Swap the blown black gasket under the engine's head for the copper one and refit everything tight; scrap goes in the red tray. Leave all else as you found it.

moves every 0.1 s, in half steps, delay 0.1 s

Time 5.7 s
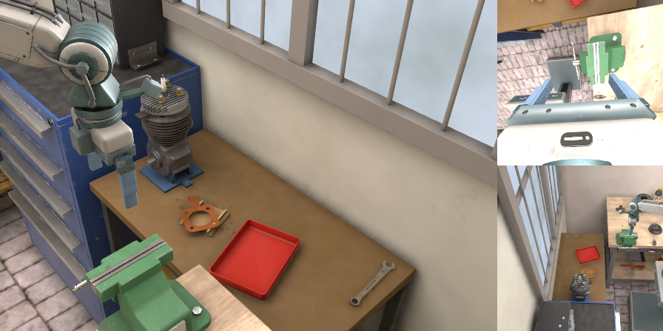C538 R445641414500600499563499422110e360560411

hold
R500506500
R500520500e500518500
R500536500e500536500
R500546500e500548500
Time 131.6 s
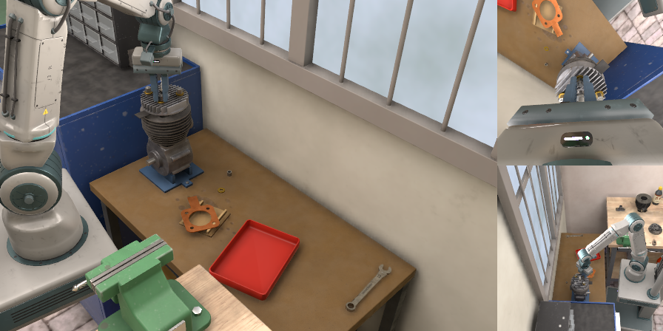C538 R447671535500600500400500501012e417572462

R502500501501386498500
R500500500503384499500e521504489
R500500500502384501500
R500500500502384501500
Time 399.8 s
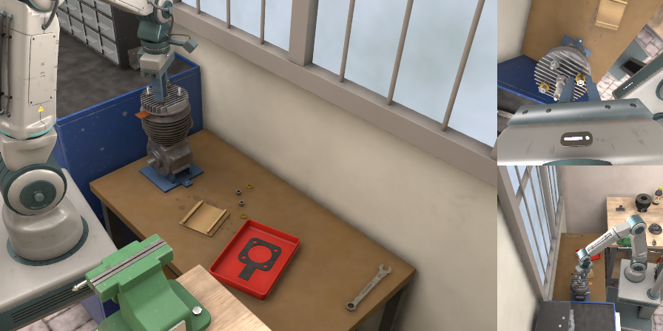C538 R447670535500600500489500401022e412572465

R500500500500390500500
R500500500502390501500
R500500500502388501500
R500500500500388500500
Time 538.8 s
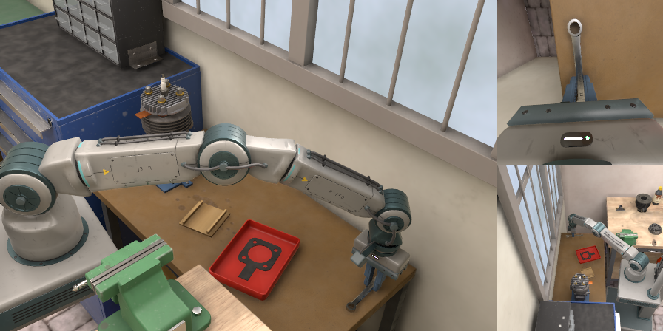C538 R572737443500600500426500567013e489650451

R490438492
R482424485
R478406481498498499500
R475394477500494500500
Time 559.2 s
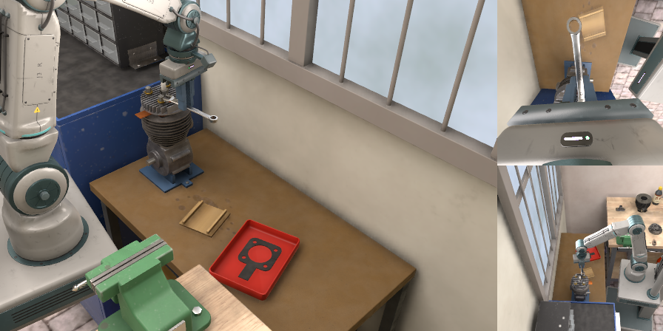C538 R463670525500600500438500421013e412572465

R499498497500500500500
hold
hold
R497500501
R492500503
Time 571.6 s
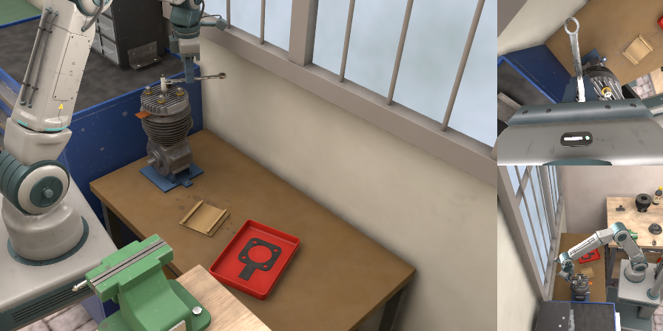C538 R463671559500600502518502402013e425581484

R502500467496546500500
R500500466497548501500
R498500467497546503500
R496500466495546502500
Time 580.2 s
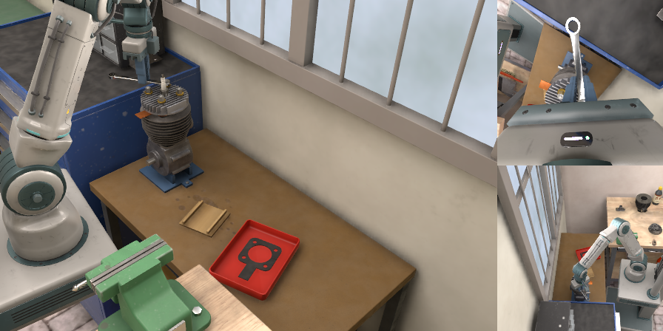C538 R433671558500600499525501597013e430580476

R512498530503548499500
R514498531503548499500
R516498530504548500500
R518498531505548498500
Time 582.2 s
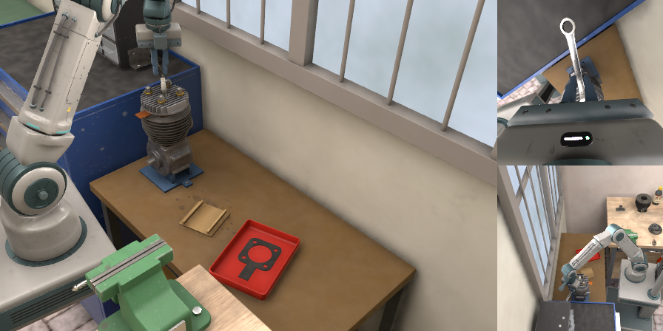C538 R442671569497600498597504525014e431585488

hold
R541500505505516493500
R545500507506518491500
R547500506504522491500
R550500505503522493500
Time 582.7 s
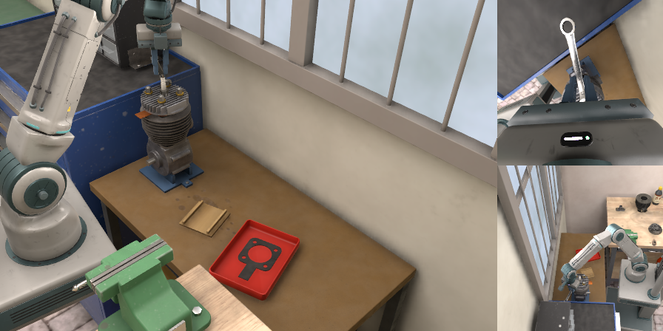C538 R443671569497600498597504523014e431585488

R552500505
hold
hold
R548500504
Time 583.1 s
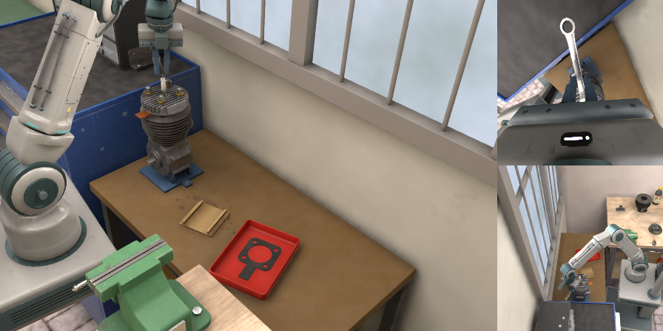C538 R443671569496600498598505519014e431586488

hold
R548500504e506498491
Re513502490
Re520504488
Re522504487
R542500502504508491500
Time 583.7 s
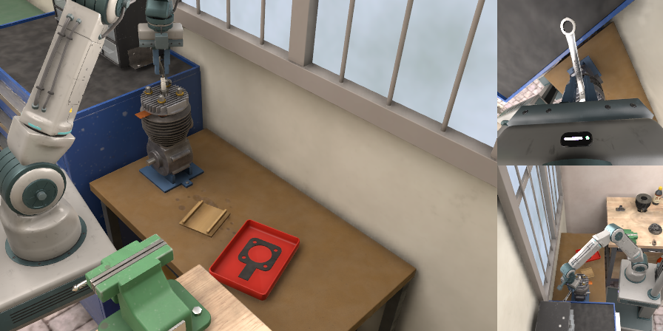C538 R443671569496600498598505519014e433587488

R534500501504500491500
R524500499504492491500
R516500498504488491500
R508500497503486493500
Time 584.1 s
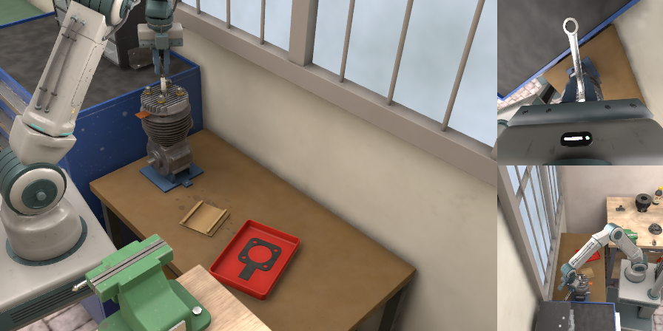C538 R443671569497600499597503524013e434586487

R500500496502482494500
R495500496500482496500
R496498499
R497498503
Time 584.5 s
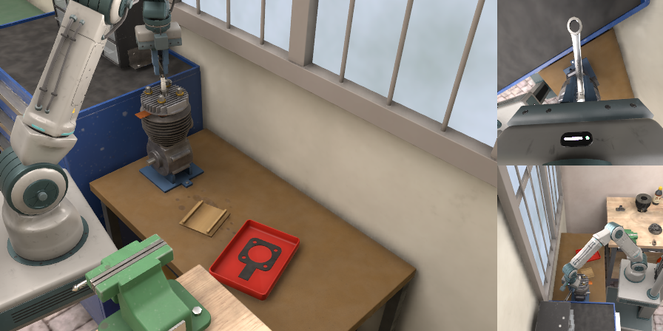C538 R443671569499600500594501533013e433585485

R495498509
R487500516
R485500518
R489490513502496501500
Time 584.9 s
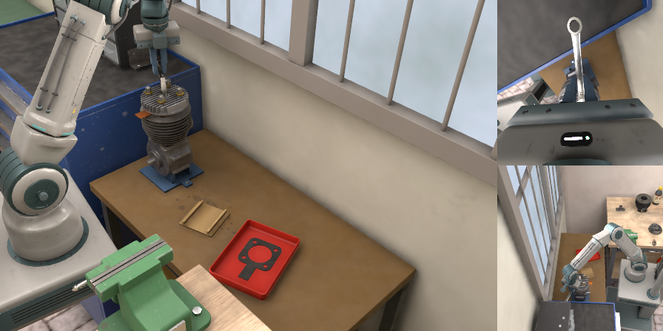C538 R441671570500600500594500535013e433586487

R493472506502494501500
R500450500500476500500
R500432496500448500500
R499436480500426500500
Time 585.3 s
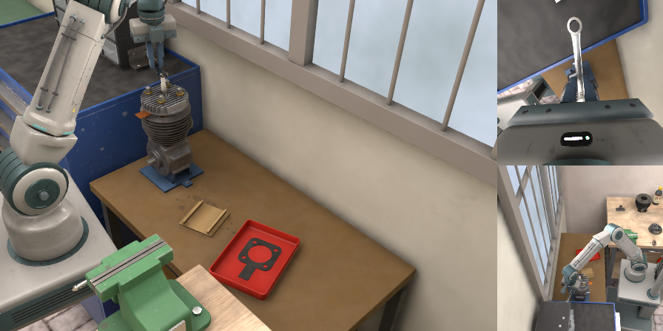C538 R440666572500600500591500542013e432586487

R495452457500418500500
R489474435500418500500e494474438
R483488423503418499500e486468426
R480498415502418501500e483470423
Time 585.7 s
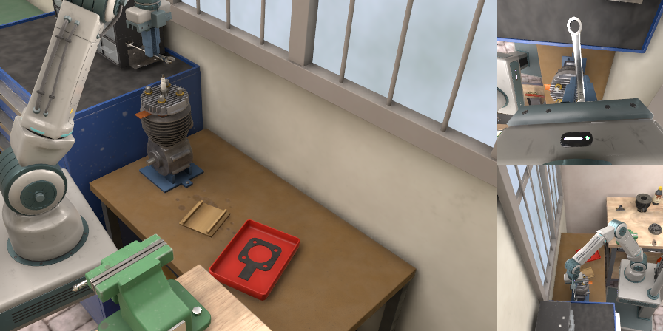C538 R438656565500600500556500583013e431582479

R480500413500418500500e477470422
R481502415500420500500e466474427
R482500420500422500500e454474431
R482500424500426500500e449478437
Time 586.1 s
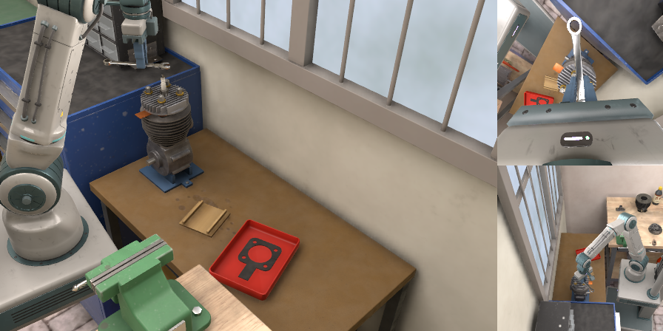C538 R434656548500600501502499600013e426575462

R485502430498430499500e476488439
R487506435498434499500e530506434
R491518447500430500500
R494538459502424501500
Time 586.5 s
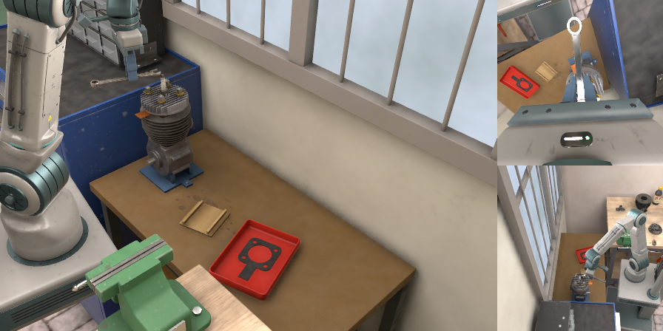C538 R431656533501600500453501588013e422573449

R494556476500430500500
R497564492500444500500
R498548499500466500500
R500528500
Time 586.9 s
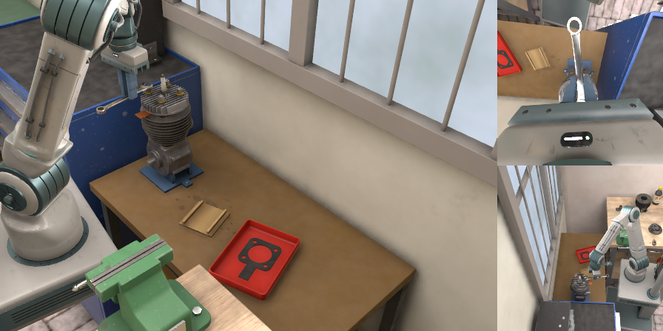C538 R430666528500600500418500557013e437579445

R501510498500498500500
R500502500
hold
hold
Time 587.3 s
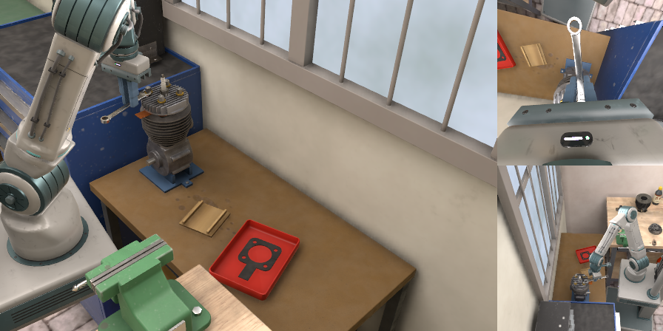C538 R430670528500600500414500551013e439580446

hold
R500500504
R499500508
R500502511
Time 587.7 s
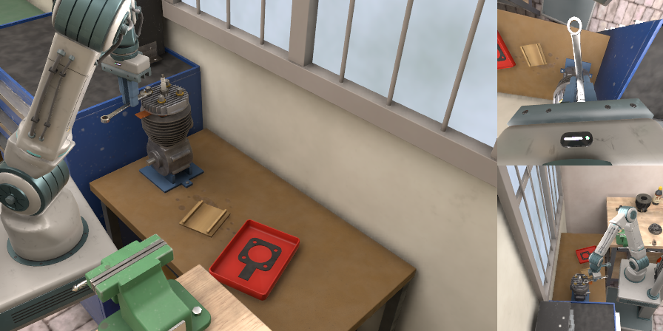C538 R430670528500600500414500552013e439580446

R503504510
R505504510
R506502513
R504500512
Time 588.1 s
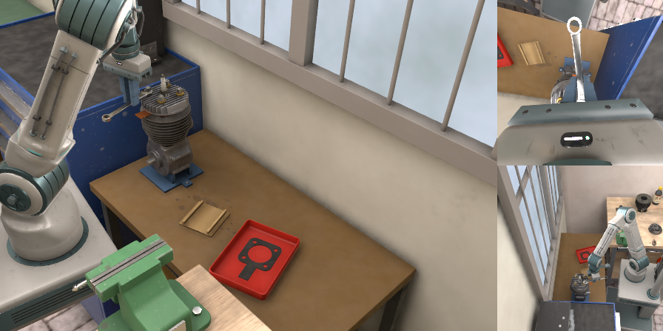C538 R430671530500600500414500551013e439580449

R502500507
R500500504
hold
hold
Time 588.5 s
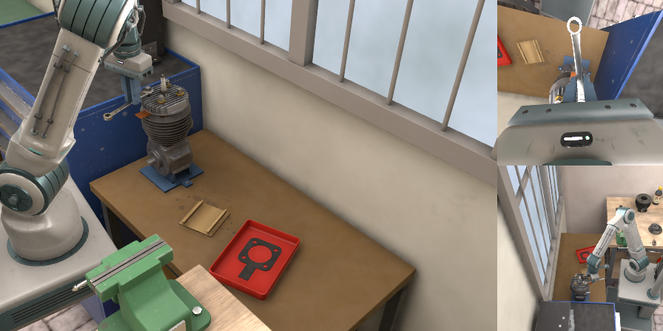C538 R430671532500600500414500552013e440580450

R497498501500508500500
R492498503500516500500
R488500508500526500500
R485500511500536500500e464484516
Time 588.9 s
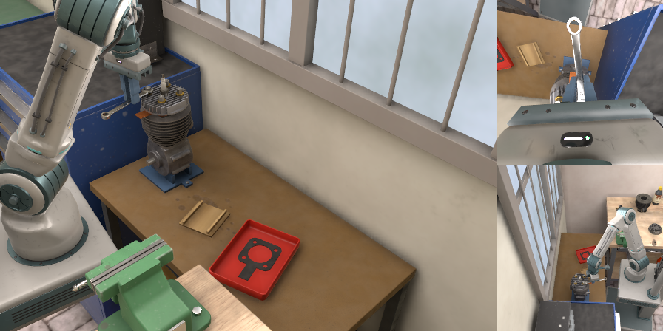C538 R429671532501600500418501557013e438580451

R483500515499540502500e461484517
R485500516499542502500e462486520
R485500518500542500500e469488520
R486500518500542500500e473490520
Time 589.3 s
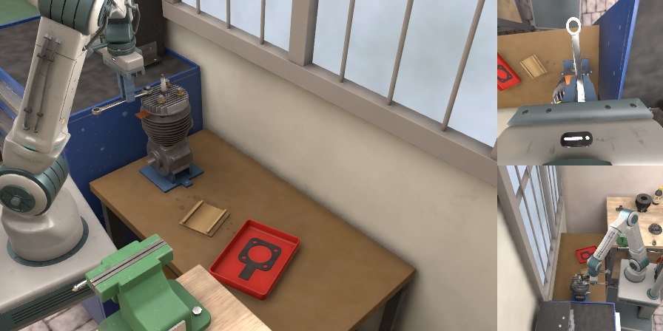C538 R426671535500600500435500576013e431577454

R488500519500542500500
R489500522502542501500
R491500522502544501500
R493500523500544500500
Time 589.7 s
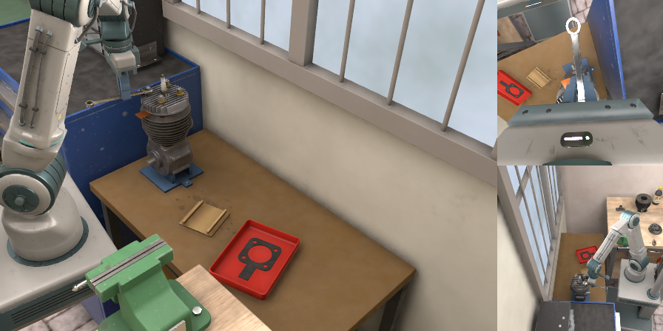C538 R424671538500600500458501591013e427575458

R495500524500544500500
R494500526502542501500
R496500526502544501500
R498500527502544501500
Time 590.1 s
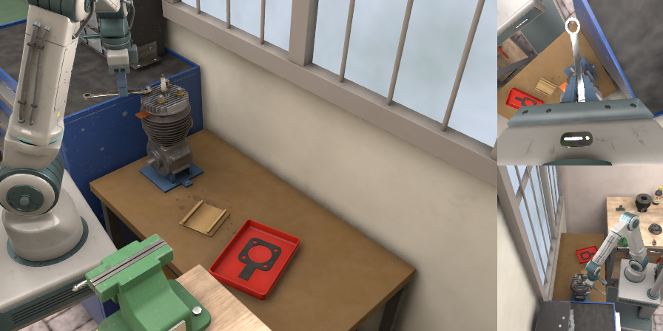C538 R423671542500600499483501598013e424575462

R500500528502544501500
R502500527502544501500
R506500528502544501500
R508500529502544501500
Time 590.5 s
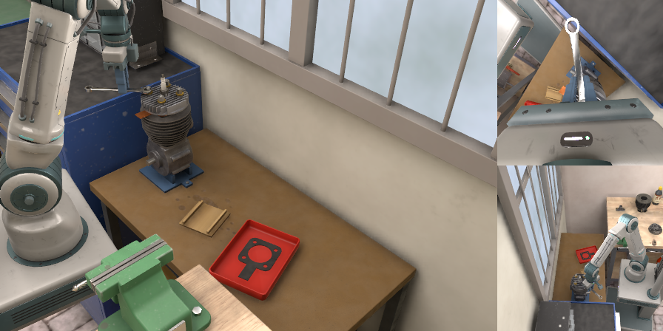C538 R422671546500600499509501600013e424575466

R510500530502544501500
R512500528502544501500
R514500529503544499500
R517500528503546499500
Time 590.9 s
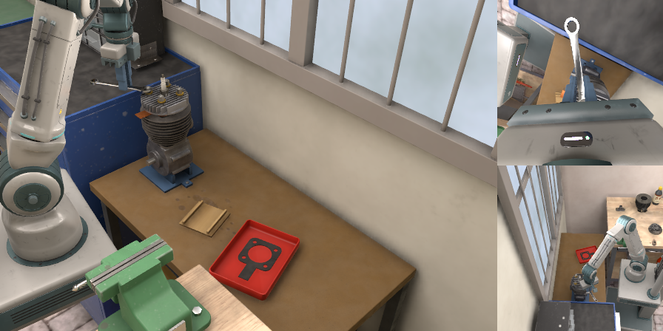C538 R423671550500600499534501594013e425576470

R519500529503546499500
R521500528503546499500
R524500527503544499500
R527500525504546500500
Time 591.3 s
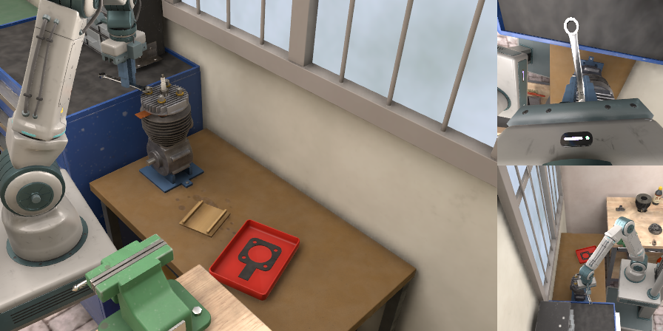C538 R424671553499600498554502584013e425578473

R529500524505546498500
R532500523503546497500
R534500522503546497500
R537500521503546497500
